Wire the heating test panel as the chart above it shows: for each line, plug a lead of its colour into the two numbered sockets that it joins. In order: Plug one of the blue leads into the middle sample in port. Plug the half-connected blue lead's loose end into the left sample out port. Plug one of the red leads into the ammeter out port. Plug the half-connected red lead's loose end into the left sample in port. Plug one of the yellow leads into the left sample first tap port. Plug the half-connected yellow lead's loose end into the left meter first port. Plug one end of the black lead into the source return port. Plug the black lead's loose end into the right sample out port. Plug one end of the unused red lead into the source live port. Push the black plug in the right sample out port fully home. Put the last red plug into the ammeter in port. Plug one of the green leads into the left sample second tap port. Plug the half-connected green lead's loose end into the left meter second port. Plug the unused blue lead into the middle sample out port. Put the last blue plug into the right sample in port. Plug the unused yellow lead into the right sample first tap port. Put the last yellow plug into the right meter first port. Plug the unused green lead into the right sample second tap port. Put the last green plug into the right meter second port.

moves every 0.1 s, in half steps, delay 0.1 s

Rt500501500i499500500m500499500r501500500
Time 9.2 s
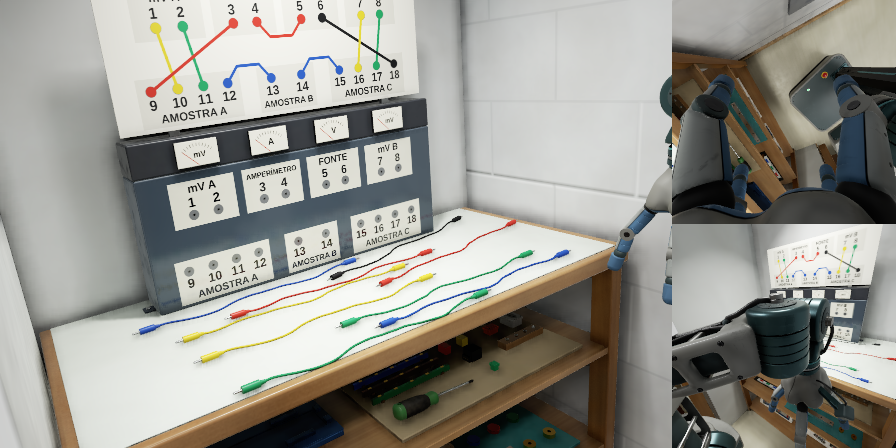C516 R626582448500600500438500422160t500407658i593500658m500593658r407500658e623526381

R494500501t500512500i488500500m500488500r512500500e503500514
R486500499500502502500e509498533
R478502498500506504500t500511499i489500499m500489499r511500499e504498544
R478504496498506504500t500510499i490500499m500490499r510500499e499500536
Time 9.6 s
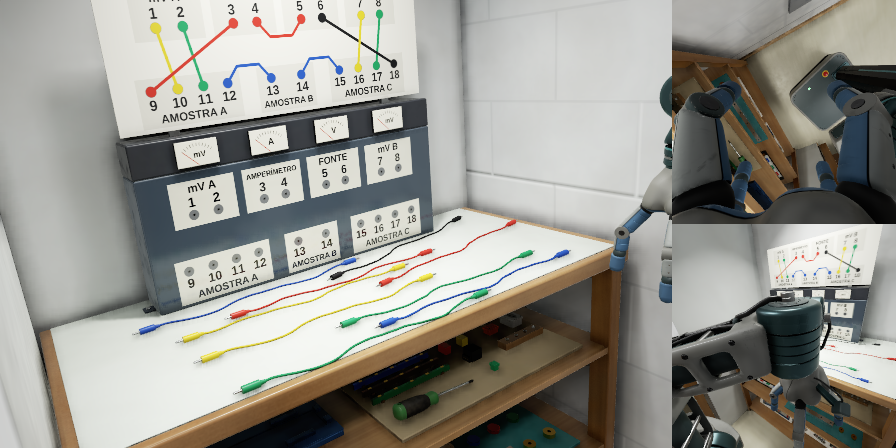C516 R624582447499600501437500422146t500418658i583500658m500583658r417500658e623526384

R484506496498504502500t500511500i489500500m500489500r511500500e502500520
Rt500513500i488500500m500488500r512500500
Rt500513500i488500500m500488500r512500500
R500502502t500512500i488500500m500488500r512500500
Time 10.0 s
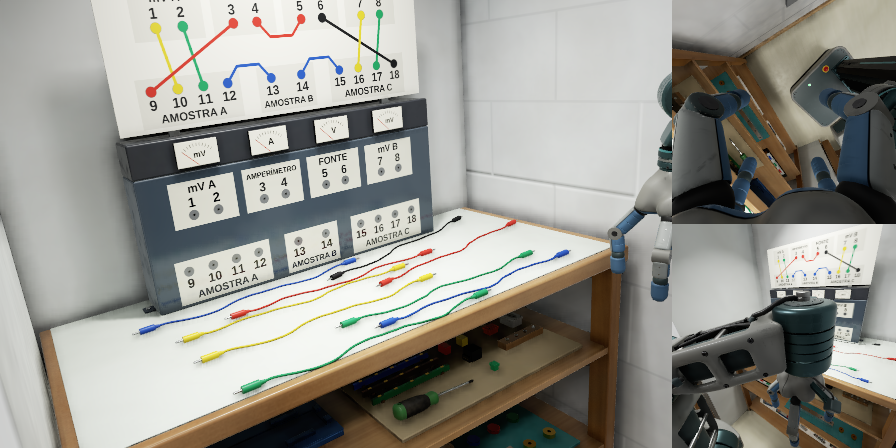C516 R621582447498600500435499424120t500432657i570500658m500570658r430500658e624526388

Rt500512500i488500500m500488500r512500500
R500498500t500512500i488500500m500488500r512500500
R500488500t500512500i488500500m500488500r512500500e500488498
R500474500t500512500i488500500m500488500r512500500e500474500
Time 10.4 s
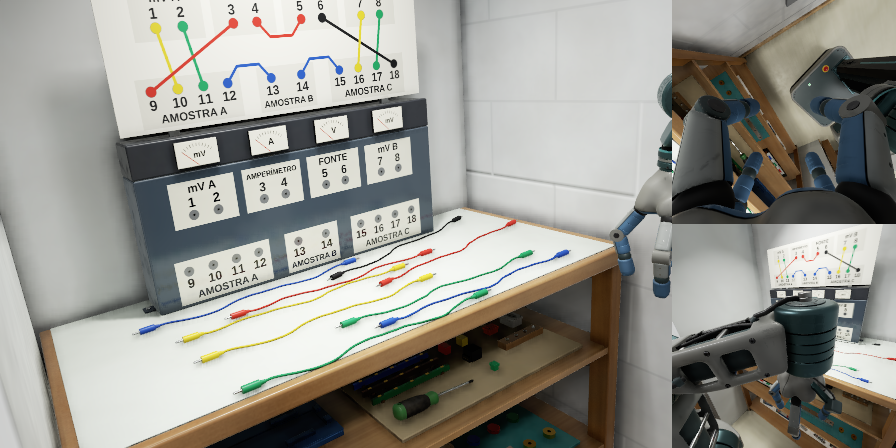C516 R621582447498600500435499424091t500447657i557500658m500557658r443500658e624526389

R500462500t500512500i488500500m500488500r512500500e500462500
R500450500t500512500i488500500m500488500r512500500e498458498
R500444500t500512500i488500500m500488500r512500500e498456496
R500446500t500512500i487500500m500487500r513500500e500454496
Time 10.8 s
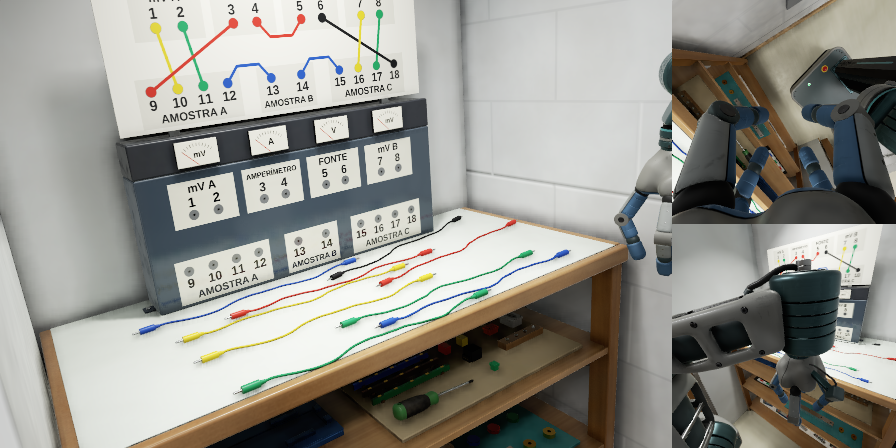C516 R621574447498600501435500424062t500462657i543500658m500543658r457500658e623519388

R500450500t500512500i487500500m500487500r513500500e500456498
R500448500t500512500i487500500m500487500r513500500e500456498
R500450500t500505500i487500500m500487500r513500500e500456500
R500452500t500505500i492500500m500492500r508500500e500456500
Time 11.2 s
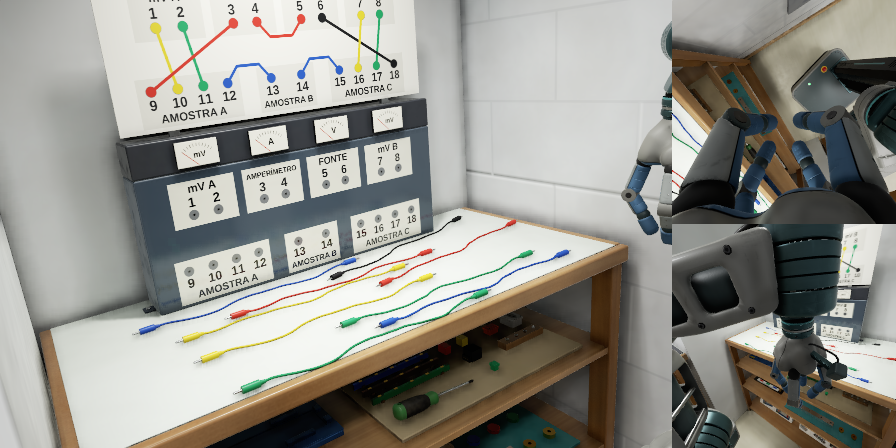C516 R621563447499600502435501424032t500477658i528500658m500528658r472500658e623509388

R500450500t500504500i494500500m500494500r506500500e500456498
R498450500t500504499i495500498m500495498r505500498e500456498
R500450500t500510495i486500493m500486493r514500493e500456500
R500454500t500501500i499500500m500499500r501500500e500456502
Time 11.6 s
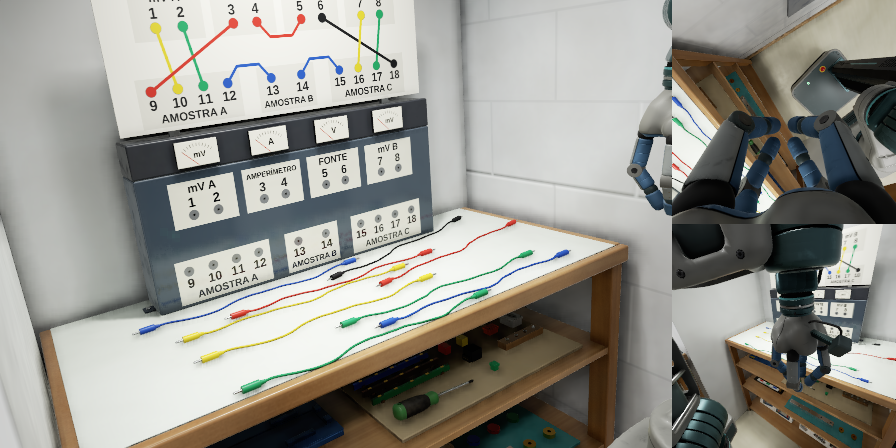C516 R621553447499600502435500424019t500481657i519500657m500519657r481500657e623499388

R500462500t500498501e502456504
R500476500e502470504
Rt500498501
hold
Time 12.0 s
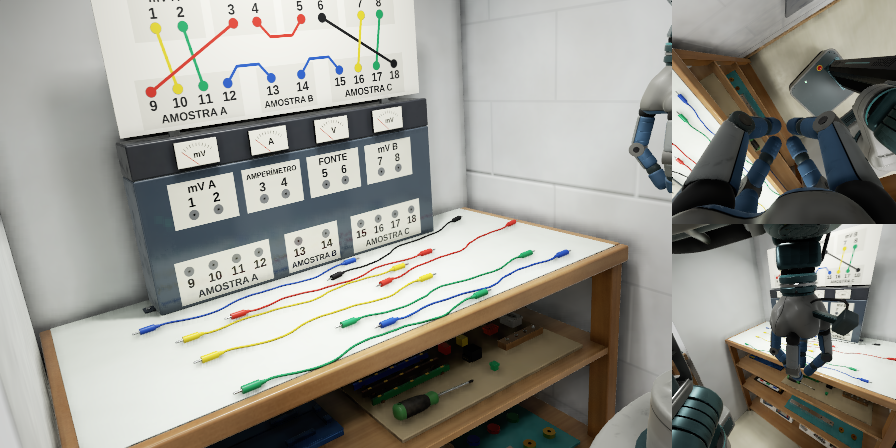C516 R621546447498600500435499424018t500481657i519500657m500519657r481500657e624490389

hold
hold
hold
B500500495
B500500482
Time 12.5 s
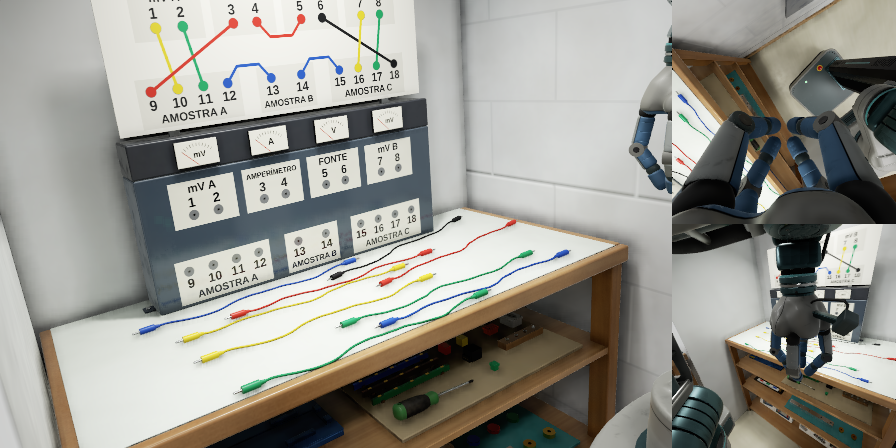C516 R621547447498600500435499424019t500481657i519500657m500519657r481500657e623490389

B500500465
B500500450
B500500440
R502500498 B500500434
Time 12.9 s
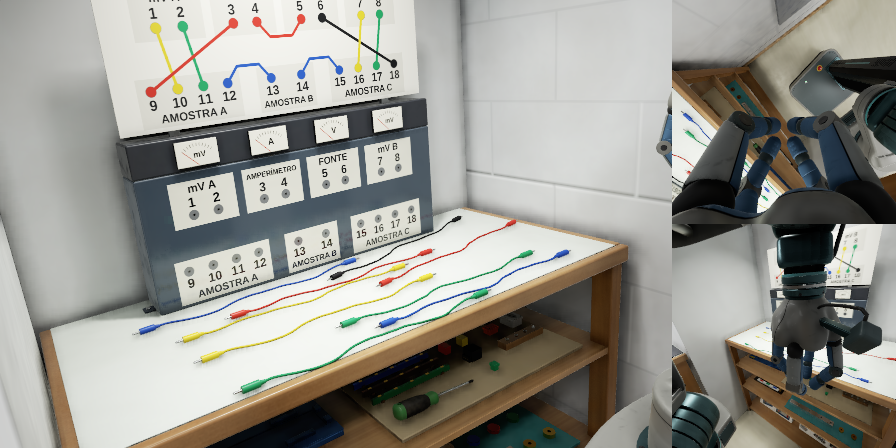C516 R632547444498600500427499432019t500481657i519500657m500519657r481500657e627490386

B500500431
B500500432
B500500438
B500500448
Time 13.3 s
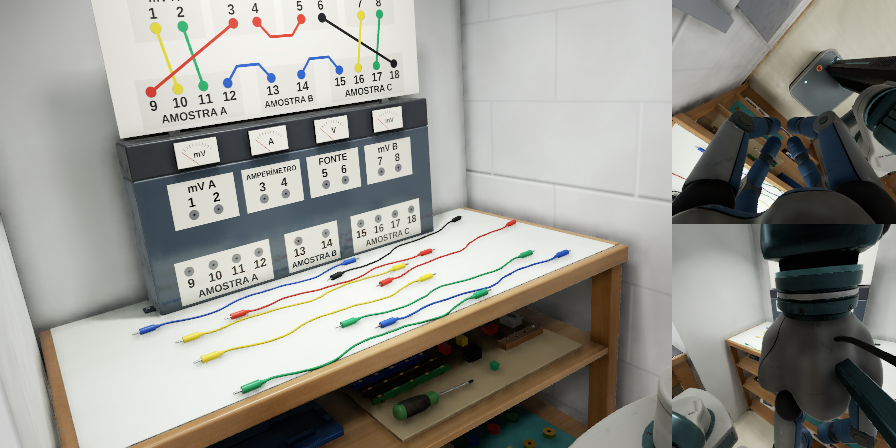C516 R650547435498600501414499449019t500481657i519500657m500519657r481500657e633490380

B500500460
R498500502 B500500475
B501500491
B509500503
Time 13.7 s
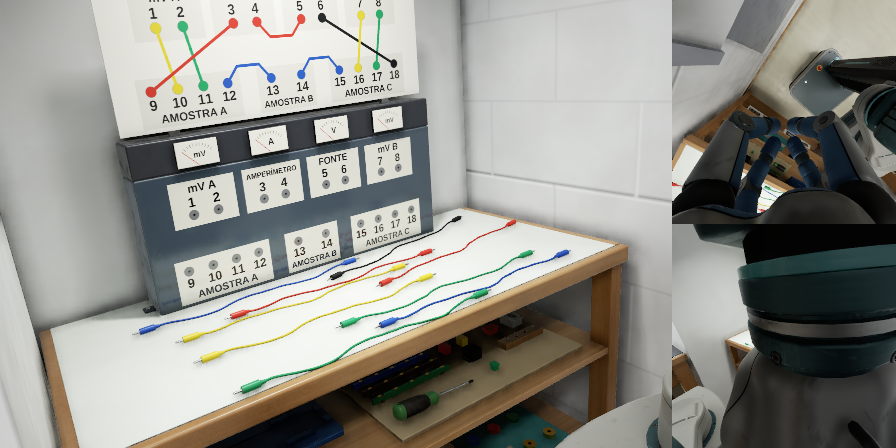C516 R658547429498600501409499458019t500481657i519500657m500519657r481500657e636490376

B522500508
B535500511
B546501514
R498500502 B554501517
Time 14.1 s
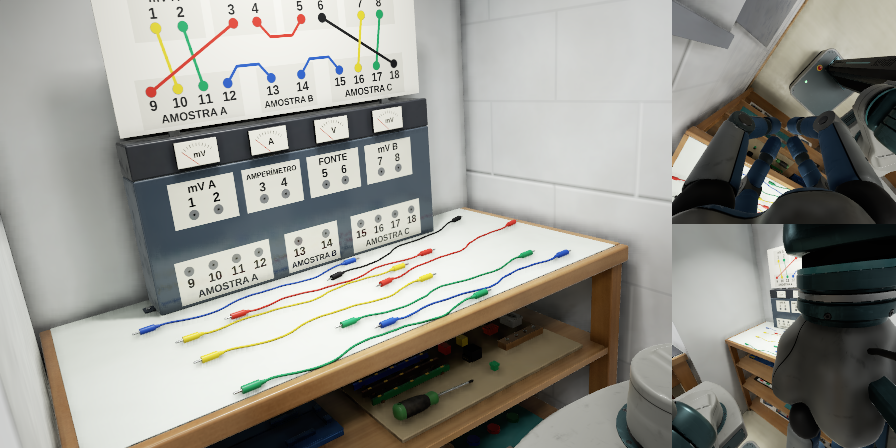C516 R651547441498600501410499456019t500481657i519500657m500519657r481500657e631490384

B558501517
B559501516
B555501516
B548501514
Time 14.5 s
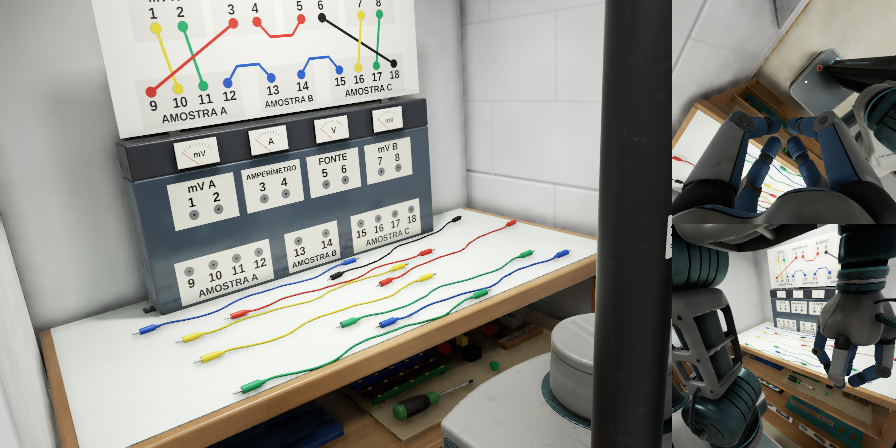C516 R634547466498600501413499451019t500481657i519500657m500519657r481500657e618490408

B538501511
B525500506
B511500501
hold
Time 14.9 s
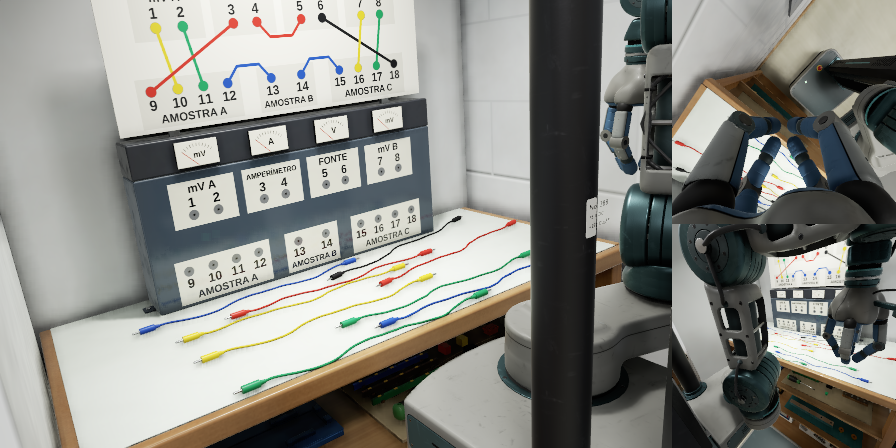C516 R624547480498600500414499449019t500481657i519500657m500519657r481500657e608490424

hold
hold
hold
hold
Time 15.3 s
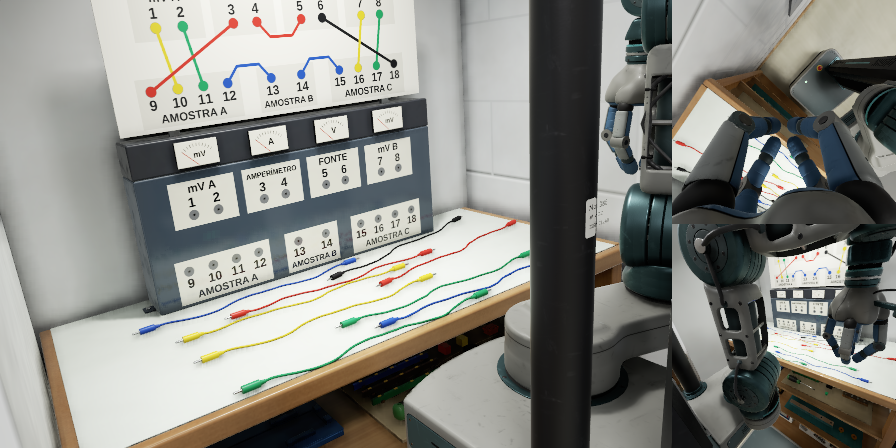C516 R624547480498600501414499449019t500481657i519500657m500519657r481500657e608490424

hold
R496500502
R485500509502502502500
R468498521502506502500
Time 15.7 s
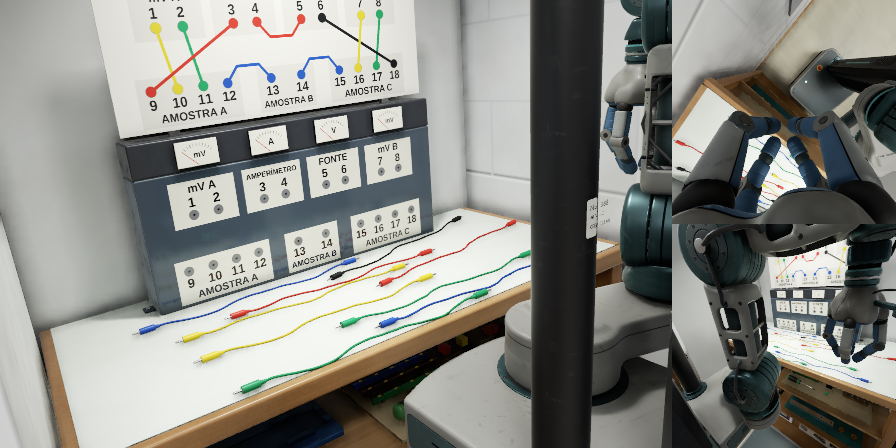C516 R624547480498600501414499449019t500481657i519500657m500519657r481500657e608490424

R449498531504510502500e476498506
R431498541504512504500e468500505
R416498544507516505500e464502501
R402500545509518507500e462504500
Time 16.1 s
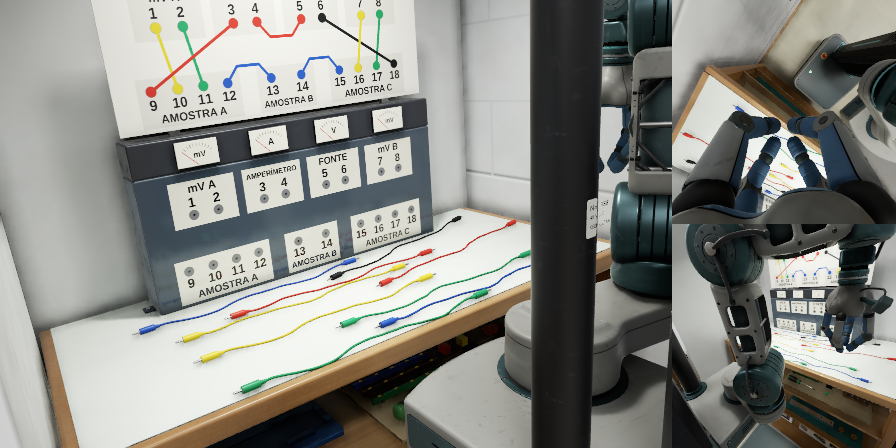C516 R611546487496600504410498456019t500481657i519500657m500519657r481500657e604490425

R390502547509520509500e459508496
R382502543511522511500
R377504538511524511500
R374506530511524513500
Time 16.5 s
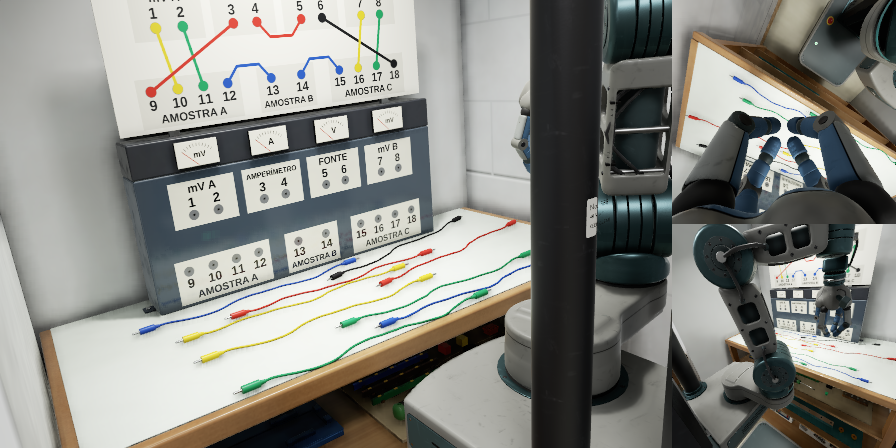C516 R587547497490599511405494470019t500481657i519500657m500519657r481500657e595491424

R375508522513526513500
R381512513513526515500
R388514504511526515500
R400516499511524515500e492532475
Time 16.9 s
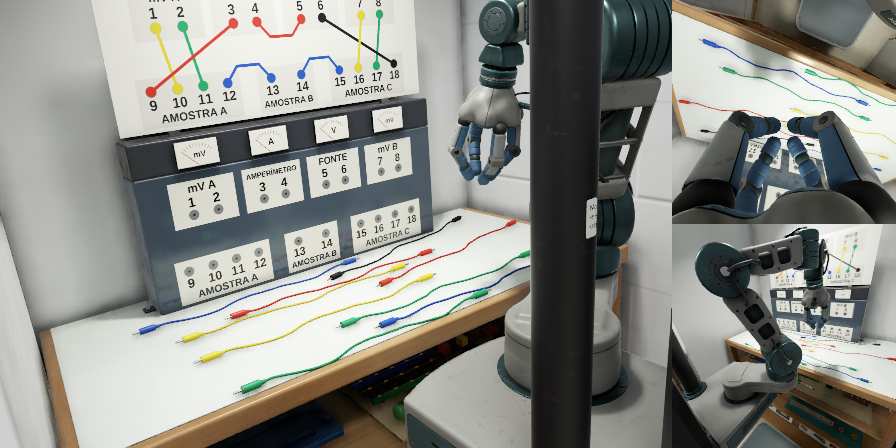C516 R561549501484596522402486488019t500481657i519500657m500519657r481500657e588496420

R409516494511522515500e500536476
R421516489509522515500e504536480
R433516488509520513500e504534484
R445518487507518511500e507532487
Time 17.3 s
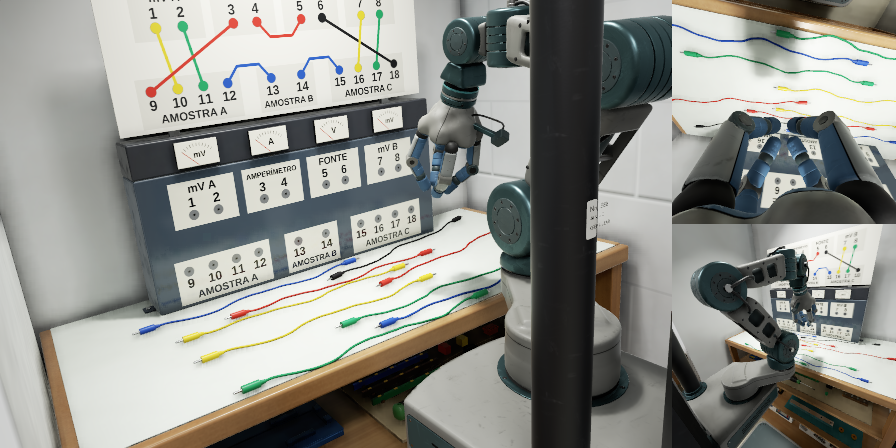C516 R542553500478592532403476504019t500481657i519500657m500519657r481500657e587503416

R457516488507516509500e507532491
R467514489505512510500e507528493
R473510492505510508500e506522495
R483506494503506506500
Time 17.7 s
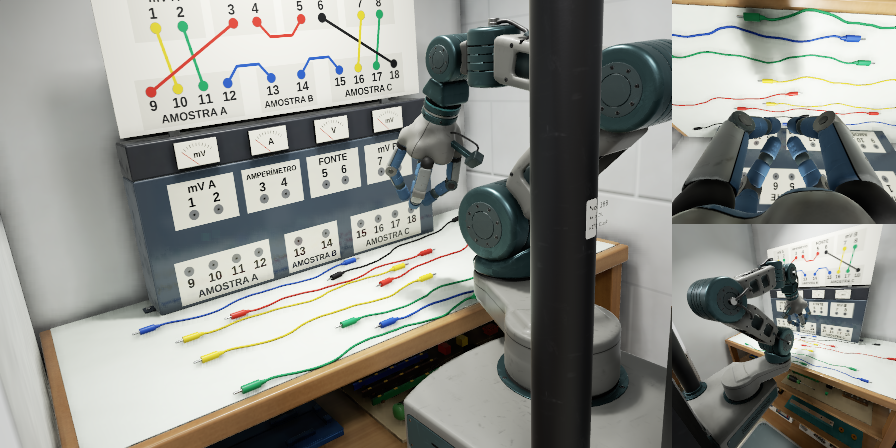C516 R533556498475589538406468513019t500481657i519500657m500519657r481500657e589509414

R490504497500504502500
R498502498500502500500
hold
R500500500
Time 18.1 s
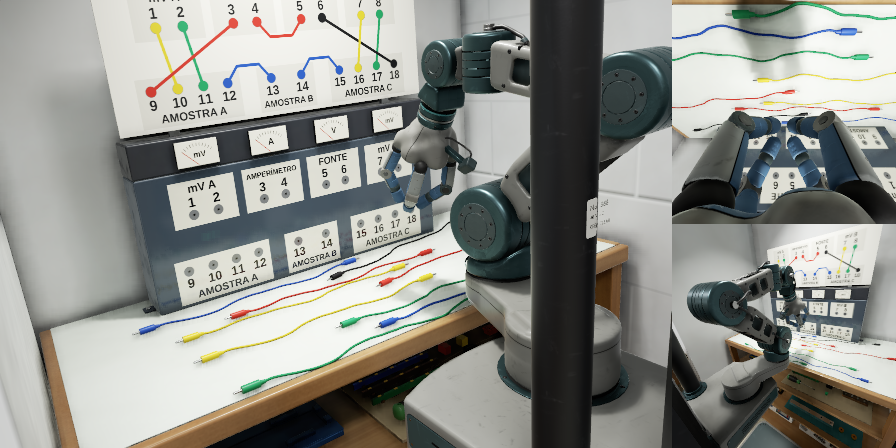C516 R531557497475588540407467515019t500481657i519500657m500519657r481500657e589511413

hold
hold
hold
R498502502498504502500t500505500i495500500m500495500r505500500
R493506509496508502500
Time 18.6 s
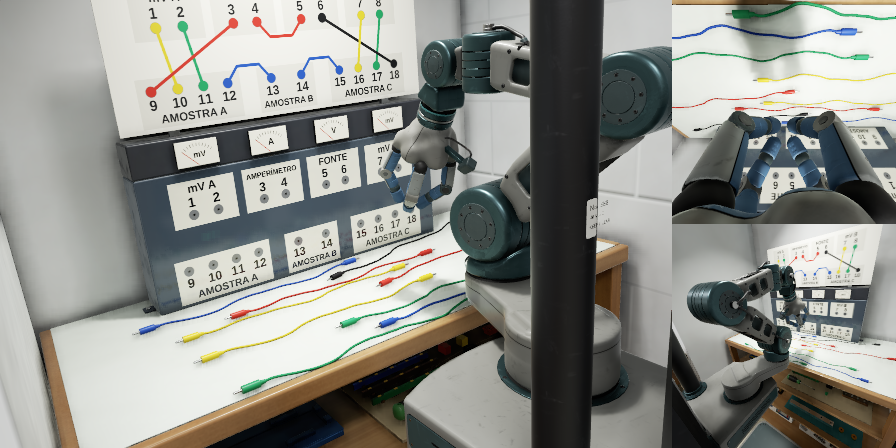C516 R531557497475588540407467515019t500481657i519500657m500519657r481500657e589511413

R487512513492512505500t500505500i495500500m500495500r505500500
R482514518489518507500t500505500i495500500m500495500r505500500
R478518524487526509500t500505500i495500500m500495500r505500500
R473522531485530511500t500505500i495500500m500495500r505500500
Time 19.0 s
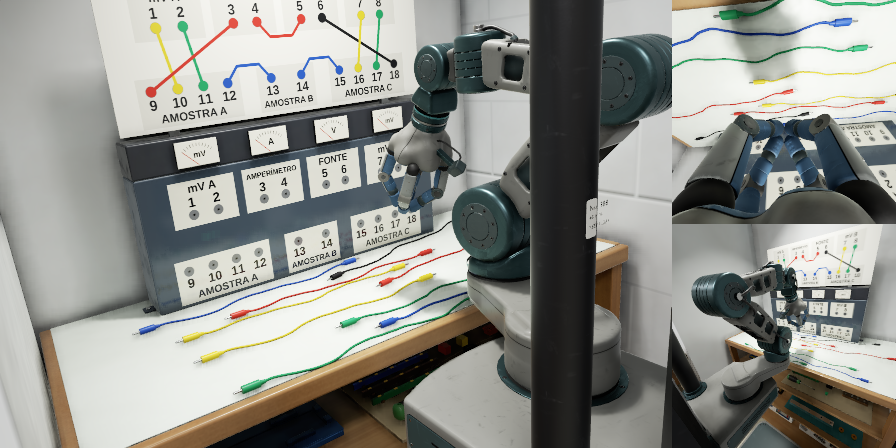C516 R529559499476590537410465526008t500487658i514500658m500514658r486500658e587507417

R471526531485530513500t500506500i494500500m500494500r506500500
R473526533485532515500i493500499m500493499r507500499
R471524531487532515500t500506497i492500496m500492496r508500496
R469526531488530517500t500508496i490500495m500491495r510500495
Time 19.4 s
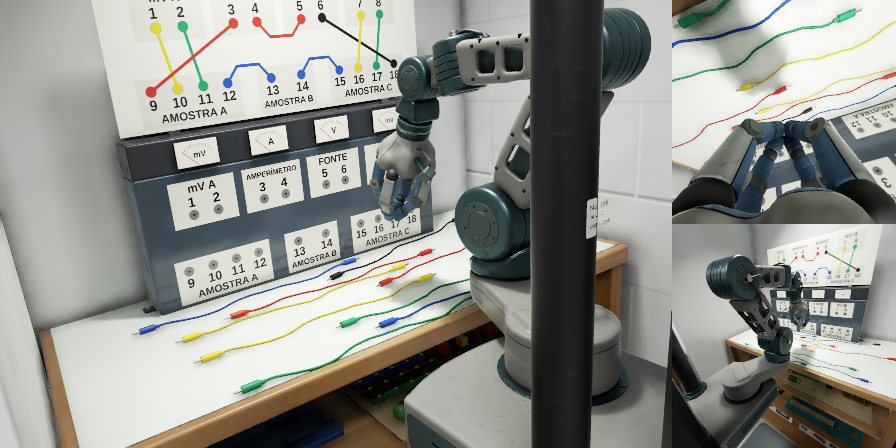C516 R523564506476592532422462550003t500490660i512500660m500511659r488500660e579498426

R471526531490530519500m500491496
R473524533490530519500m500491496
R473524531492530519500t500507497i491500496r509500496
R471526531494530519500
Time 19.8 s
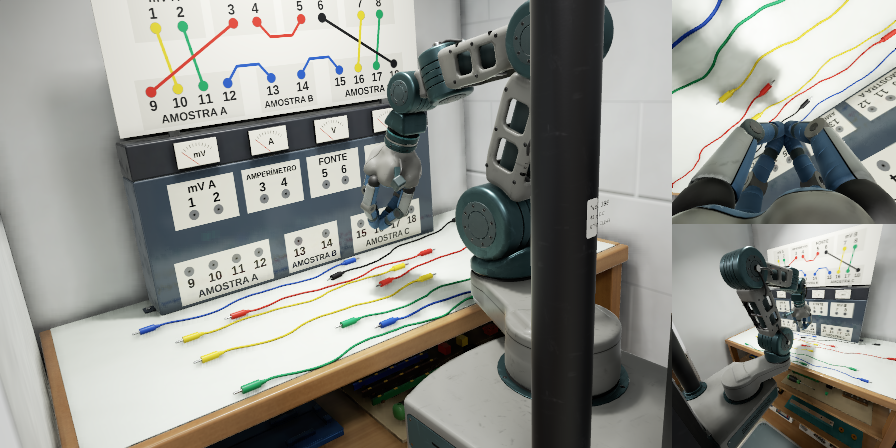C516 R516570513471591529441459569001t500490659i511500659m500510659r489500659e572493434

R471526531494528521500
R471526529496528520500m500492496
R473526531498528520500i492500496r508500496
R473526531498528522500t500506497
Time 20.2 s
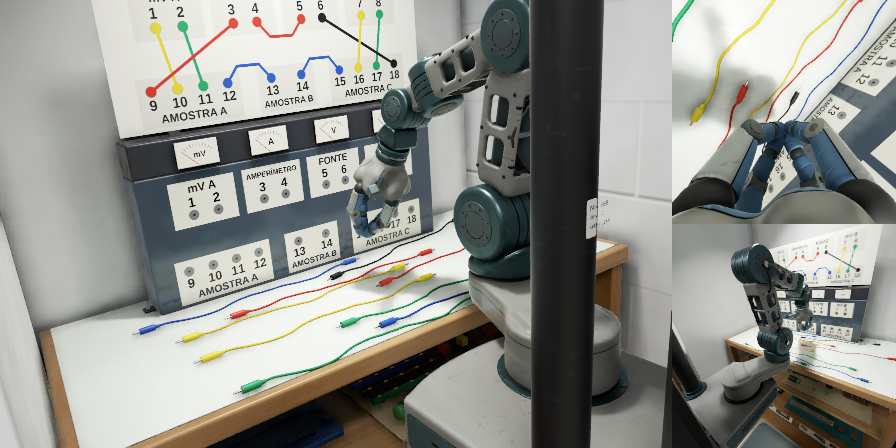C516 R510575519465588531463456582001t500490659i511500659m500510659r489500659e566491441

R471526531500528522500
R471526529502528522500
R470526527502528520500
R471524529504526520500
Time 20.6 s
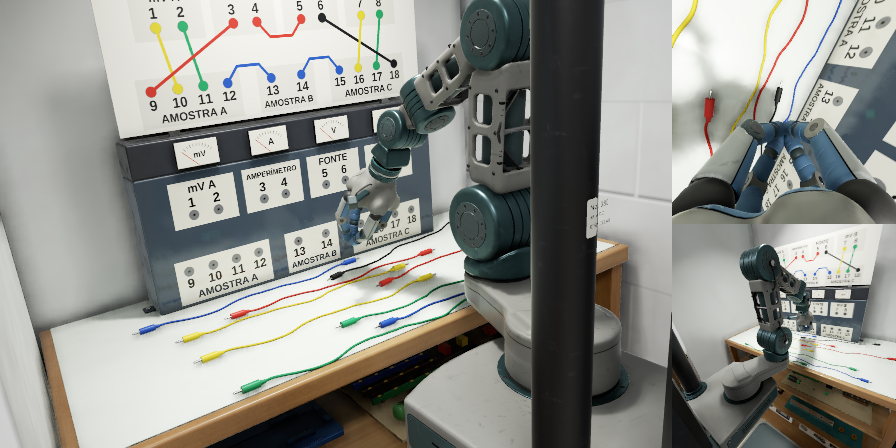C516 R503581526459583538488454588001t500490659i511500659m500510659r489500659e561490448

R473526531506526520500i493500496r507500496
R472524527508526519500t500505497
R476520522507522515500
R482518520507518511500i493500496r507500496
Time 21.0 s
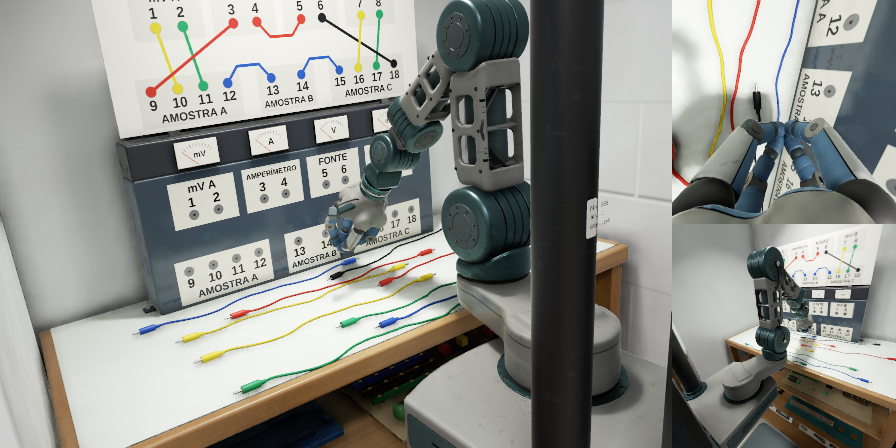C516 R497587532456576549512452587001t500490659i511500659m500510659r489500659e554490454

R487512515505512510500t500505497m500493496
R491508509505508506500
hold
R498500500
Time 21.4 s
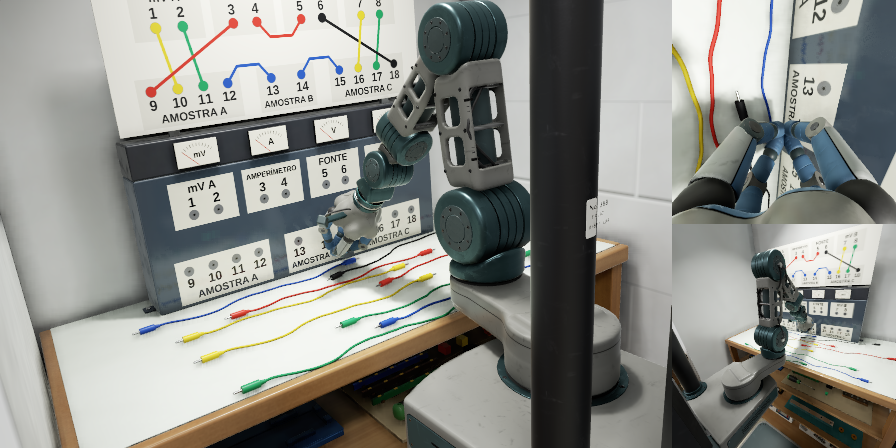C516 R494589536456571555524450583002t500490659i511500659m500510659r489500659e548491458

Ri494500496r506500496
hold
Rt500504497
hold
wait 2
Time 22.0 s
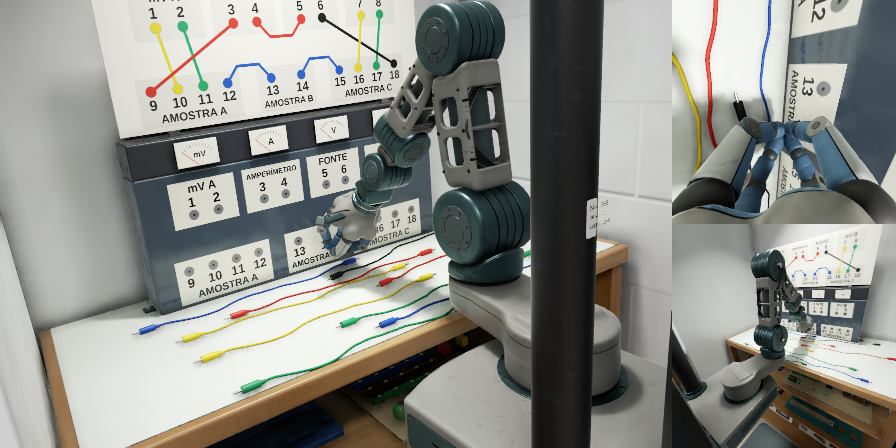C516 R493589536457571556525449583001t500490658i512500658m500510658r488500658e548491458

R496506504
R495512509i494500497r506500497
R489520513m500494496
R488524517500500502500
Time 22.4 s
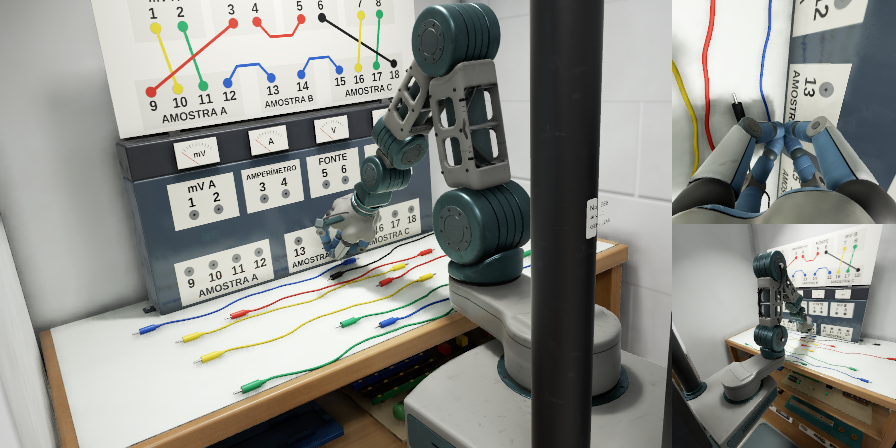C516 R492591537457571556525450583001t500490658i512500658m500510658r488500658e547491460

R488528519t500504498
R490526517m500494497
R493522511
R496518504i495500497r505500497
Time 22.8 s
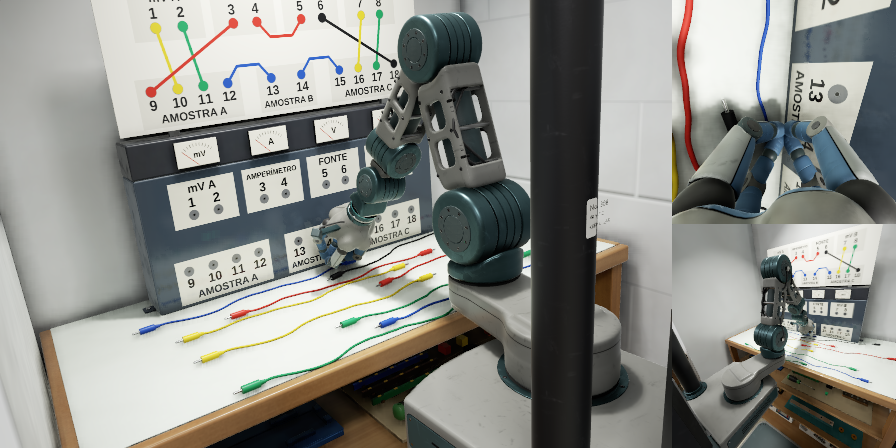C516 R490597541456570556525450583002t500490658i512500658m500510658r488500658e542493467

R500512502
R500508500498500500500t500513493i481500489m500481489r518500489
R500506500t500522486i469500478m500469478r531500479
Rt500526483i463500472m500463472r536500473
